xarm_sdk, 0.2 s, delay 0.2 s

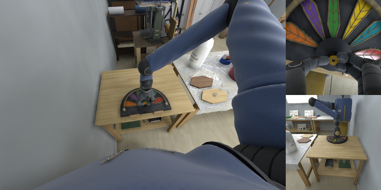R 531 -56 51, 0 0 -100, 28 -96 0, 17, tips 0 -22 158, 15 18 160, -15 16 160. Base. Head -4 54. Camera 130 -9 728, 59 -4 -81, -7 -100 0
arm.set_servo_cartesian([531.2, -55.5, 51.1, -179.9, -0.2, 16.5])
arm.set_gripper_position(94)
arm.move_thumb(0.0, -22.2, 158.4)
arm.move_index(15.2, 17.8, 160.2)
arm.move_middle(-15.2, 16.3, 159.7)
base.move(0.0, 0.0, 0.0)
head.move(-3.9, 53.6)

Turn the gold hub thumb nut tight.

arm.set_servo_cartesian([532.2, -55.3, 52.0, -179.9, 0.0, -27.6])
arm.set_gripper_position(9)
arm.move_thumb(0.0, -13.8, 154.6)
arm.move_index(15.2, 10.8, 157.3)
arm.move_middle(-15.2, 10.2, 156.9)
